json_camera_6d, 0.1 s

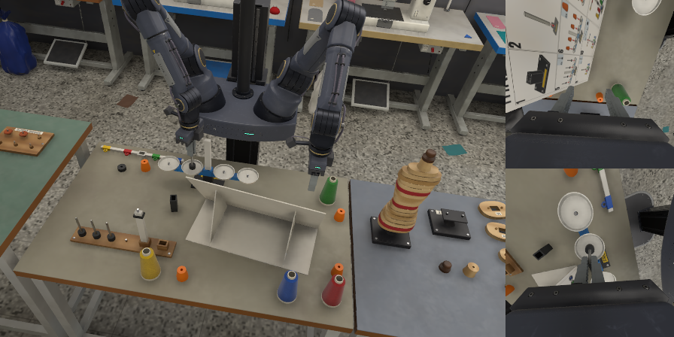R -220 -60 1395, -6 71 70, 41 -62 67, 6. L 186 34 1215, -6 71 70, 15 -69 71, 60. Base. Camera 1099, 6 -71 -70
{"right": {"position": [-0.220, -0.060, 1.395], "rotation": [-0.909, -0.330, 0.256, 0.413, -0.622, 0.665], "gripper": 0.006}, "left": {"position": [0.186, 0.034, 1.215], "rotation": [-0.987, -0.147, 0.060, 0.146, -0.687, 0.712], "gripper": 0.060}, "base": [0.000, 0.000, 0.000]}

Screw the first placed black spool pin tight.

{"right": {"position": [-0.221, -0.061, 1.395], "rotation": [-0.608, -0.583, 0.539, 0.792, -0.394, 0.467], "gripper": 0.000}, "left": {"position": [0.186, 0.034, 1.215], "rotation": [-0.987, -0.147, 0.060, 0.146, -0.688, 0.711], "gripper": 0.060}, "base": [0.000, 0.000, 0.000]}
